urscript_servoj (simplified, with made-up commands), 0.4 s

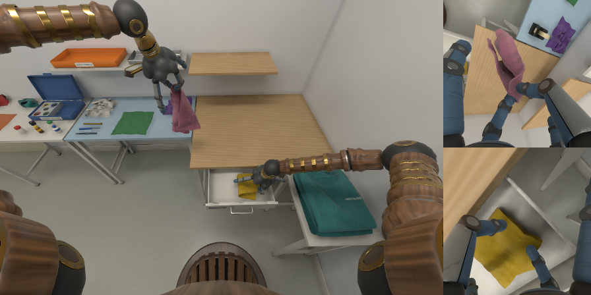R joints 50 75 -134 110 39 -54 -95, 560 -229 736, 24 1 -97, -97 -1 -24, 60, tips 0 -40 179, 146 0 158, 0 40 179, -146 0 157. L joints 53 109 -88 108 -85 68 128, 743 203 1263, 36 -12 -93, 35 94 1, 0, tips 0 11 176, 116 0 177, 1 -9 175, -115 0 177. Torso joints 421. Base. Head 0 52. Camera 112 0 1658, 61 0 -79, 0 -100 0
right: servoj([0.8754, 1.3119, -2.3384, 1.9205, 0.6822, -0.9491, -1.6569])
right: rq_move(177)
right: set_thumb([0.000, -0.040, 0.179])
right: set_index([0.146, 0.000, 0.158])
right: set_middle([0.000, 0.040, 0.179])
right: set_ring([-0.146, 0.000, 0.157])
left: servoj([0.9241, 1.9039, -1.5398, 1.8922, -1.4911, 1.1848, 2.2319])
left: rq_move(255)
left: set_thumb([0.000, 0.011, 0.176])
left: set_index([0.116, 0.000, 0.177])
left: set_middle([0.001, -0.009, 0.175])
left: set_ring([-0.115, 0.000, 0.177])
set_torso([0.421])
set_base([0.000, 0.000, 0.0000])
set_head([-0.0008, 0.9090])

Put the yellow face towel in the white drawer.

right: servoj([0.8659, 1.2958, -2.3458, 1.8975, 0.6717, -0.9468, -1.6552])
right: set_index([0.145, 0.000, 0.158])
left: rq_move(254)
left: set_thumb([0.000, -0.010, 0.161])
left: set_middle([0.000, 0.021, 0.152])
set_head([0.0003, 0.9090])
